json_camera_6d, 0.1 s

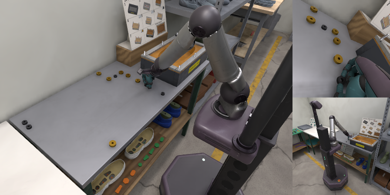R 2 -68 1164, -7 76 64, -41 -61 68, 9, tips 18 29 106, 18 62 107, 7 44 72, -10 40 64, -21 39 57. Base. Camera 1509, 7 -77 -64
{"arm": {"position": [0.002, -0.068, 1.164], "rotation": [-0.911, 0.217, -0.350, -0.406, -0.609, 0.681], "gripper": 0.009, "thumb": [0.018, 0.029, 0.106], "index": [0.018, 0.062, 0.107], "middle": [0.007, 0.044, 0.072], "ring": [-0.010, 0.040, 0.064], "little": [-0.021, 0.039, 0.057]}, "base": [0.000, 0.000, 0.000]}

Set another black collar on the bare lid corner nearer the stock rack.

{"arm": {"position": [0.003, -0.075, 1.159], "rotation": [-0.911, 0.217, -0.350, -0.406, -0.609, 0.681], "gripper": 0.000, "thumb": [0.018, 0.032, 0.105], "index": [0.018, 0.058, 0.107], "middle": [0.007, 0.044, 0.069], "ring": [-0.010, 0.040, 0.061], "little": [-0.020, 0.039, 0.055]}, "base": [0.000, 0.000, 0.000]}
